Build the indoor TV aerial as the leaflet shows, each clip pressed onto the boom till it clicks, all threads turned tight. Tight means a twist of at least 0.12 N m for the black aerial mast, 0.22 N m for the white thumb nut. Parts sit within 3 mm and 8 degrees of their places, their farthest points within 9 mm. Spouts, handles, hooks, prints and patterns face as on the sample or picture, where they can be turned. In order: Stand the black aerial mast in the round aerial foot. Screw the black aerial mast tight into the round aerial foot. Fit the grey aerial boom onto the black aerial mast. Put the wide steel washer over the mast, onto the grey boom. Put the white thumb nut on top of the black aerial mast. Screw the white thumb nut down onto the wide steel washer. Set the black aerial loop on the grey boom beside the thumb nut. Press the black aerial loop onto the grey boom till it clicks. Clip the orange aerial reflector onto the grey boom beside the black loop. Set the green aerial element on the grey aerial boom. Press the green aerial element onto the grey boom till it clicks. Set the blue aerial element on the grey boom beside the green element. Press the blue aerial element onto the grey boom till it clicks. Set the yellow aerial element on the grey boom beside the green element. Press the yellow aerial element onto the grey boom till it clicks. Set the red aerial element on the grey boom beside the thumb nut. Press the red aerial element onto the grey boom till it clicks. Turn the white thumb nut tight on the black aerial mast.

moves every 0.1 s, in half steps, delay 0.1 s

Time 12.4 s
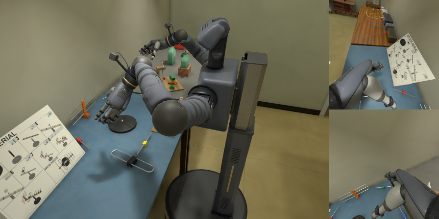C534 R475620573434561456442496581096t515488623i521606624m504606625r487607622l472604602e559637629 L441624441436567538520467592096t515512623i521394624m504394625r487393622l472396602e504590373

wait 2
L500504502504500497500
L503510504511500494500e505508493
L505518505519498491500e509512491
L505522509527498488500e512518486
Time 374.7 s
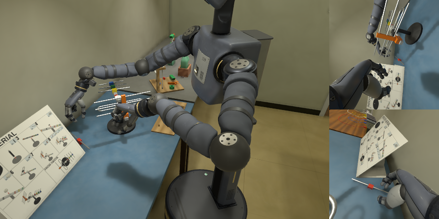C534 R393672484516598485427501432028t514525625i523568626m506568625r490540566l478539560e469632552 L455642430440578479551517416028t515475624i524432626m506432625r490460566l479461559e539600352

R493544458500490498500
R495532472
R498518486500500500500
hold
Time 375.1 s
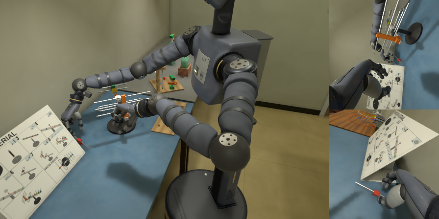C534 R392682474520597487433504426028t514525625i523568626m506568625r490540566l478539560e466629538 L455642430440578479551517416028t515475624i524432626m506432625r490460566l479461559e539600352

hold
hold
R500520500
R500538498500502502500
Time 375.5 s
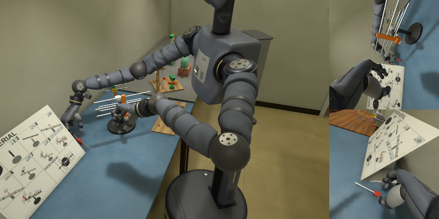C534 R392683474520597486433504426028t514525625i523568626m506568625r490540566l478539560e466629537 L455642430440578479551517416028t515475624i524432626m506432625r490460566l479461559e539600352

R502544498
R504538498t501505500i500495500m500496500
R506532498t501506500i500494500m500495500
R504524498t500506500i500494500m500495500
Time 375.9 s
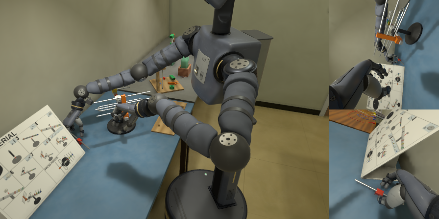C534 R392691473519597486432503427026t515526625i523567626m506567625r490540566l478539560e467631534 L455642430440578479551517416028t515475624i524432626m506432625r490460566l479461559e539600352

R502514500t500505500i500494500m500495500
Rt500505500i500494500m500495500
Rt500505500i500494500m500495500
Rt500504499i500497499m500498499
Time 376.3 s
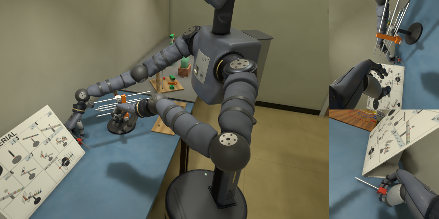C534 R393694473519597486432503427014t515532625i524560626m506561626r490540566l478539560e468632532 L455642430440578479551517416028t515475624i524432626m506432625r490460566l479461559e539600352

R500500500t501512496i499494497m500496497r500500498l500501498
Rt502520493i498491496m499493496r500500497l501500497
Rt502521492i498490496m499491496l501501497
Rt503521492i498489496m499490496r500500497l501501497
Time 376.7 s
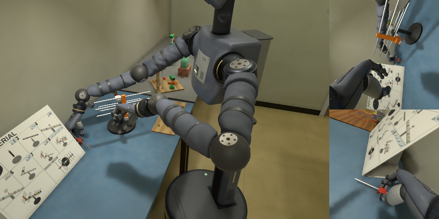C534 R393694473519597486432503427011t515533625i524559626m507560625r490540565l479539558e468632532 L455642430440578479551517416028t515475624i524432626m506432625r490460566l479461559e539600352

Rr500500497
Rt503520493l500500498
R500496500r500500497l500500498
R498478502
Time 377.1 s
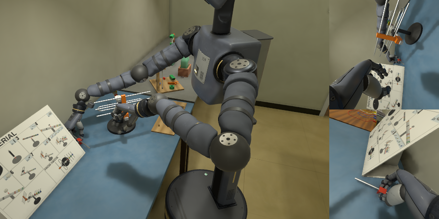C534 R393694473519597486432503427010t515534624i524559626m506560625r490540561l479540555e468631532 L455642430440578479551517416028t515475624i524432626m506432625r490460566l479461559e539600352

R496458510r500500497l500501498
R491442534500496500500
R486434558500490500500
R486424572500478500500r499501498l500501498
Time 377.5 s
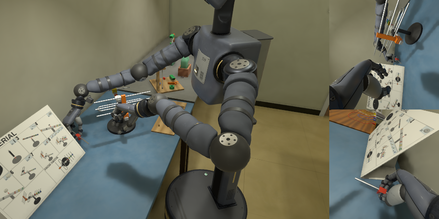C534 R392687476519597487433503426010t515534624i524559626m506560625r491540558l479541553e467631537 L455642430440578479551517416028t515475624i524432626m506432625r490460566l479461559e539600352

R492420574500466498500
R502416572500462498500
R514416568500462500500r500502499
R528414563500460500500e491466548
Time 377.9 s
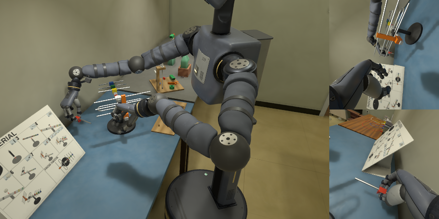C534 R390670492522597491450503413010t515534624i524559626m506560625r490541556l478542551e463623545 L455642430440578479551517416028t515475624i524432626m506432625r490460566l479461559e539600352

R540416557500460500500
R557420552500462498500
R569428546500462498500
R583442542502460498500
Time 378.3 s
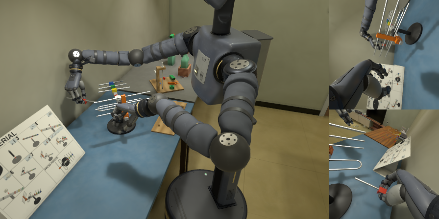C534 R398652505523597497477503403010t515534624i524559626m506560625r490543556l478542551e463618556 L455642430440578479551517416028t515475624i524432626m506432625r490460566l479461559e539600352

R593456541502460498500
R599478541500460498500e530514563
R599500541500462498500e536510571
R589522539500466498500e536506567
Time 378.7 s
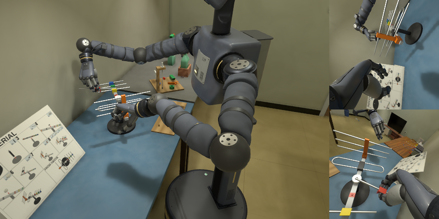C534 R417642514521598505506504400010t515534624i524559626m506560625r490543556l478542551e468620569 L455642430440578479551517416028t515475624i524432626m506432625r490460566l479461559e539600352

R573536532500470498500e532502557
R553538522500476498500e525502539
R538532513500482498500
R522520507
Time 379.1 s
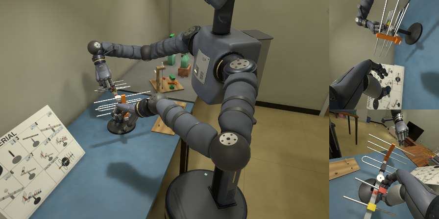C534 R433648521520598510528504404010t515534624i524559626m506560625r490543556l478542551e475621582 L455642430440578479551517416028t515475624i524432626m506432625r490460566l479461559e539600352

R508508502500498498500
hold
hold
R496506500498498498500
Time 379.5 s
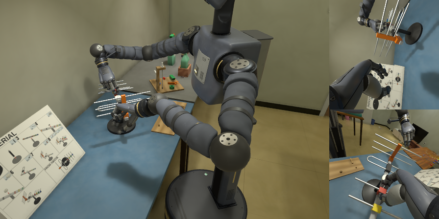C534 R436650522520597511532504405010t515534624i524559626m506560625r490543556l478542551e476622583 L455642430440578479551517416028t515475624i524432626m506432625r490460566l479461559e539600352

R496512500496496498500
R498512498
R498510498
R500510500
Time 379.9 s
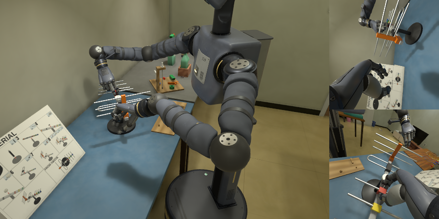C534 R435652522521597509534502406010t515534624i524559626m506560625r490543556l478542551e476623582 L455642430440578479551517416028t515475624i524432626m506432625r490460566l479461559e539600352

R500510500
R500506500
hold
hold
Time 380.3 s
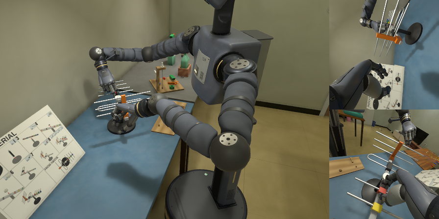C534 R435654522521597510534502406010t515534624i524559626m506560625r490543556l478542551e476623582 L455642430440578479551517416028t515475624i524432626m506432625r490460566l479461559e539600352

hold
R500500500t501510497i499494498m500495498
R500502500t501500500i500499500m500499500
Rt500498500i500502500m500501500
R500500500t500498500i500503500m500503500
R500488500498500498500t500497500i500504500m500504500
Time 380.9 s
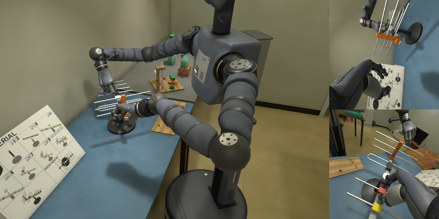C534 R435654522521597509534502406013t515532625i524560626m506560625r490543556l478542551e476623582 L455642430440578479551517416028t515475624i524432626m506432625r490460566l479461559e539600352

R500476500496500498500t500494500i500508500m500508500r500499502l500499501
R500472502498500500500i500506500m500505500r500497503l501497503
R502474506504500502500r500498506l501498505
R504480512512500504500r500499504
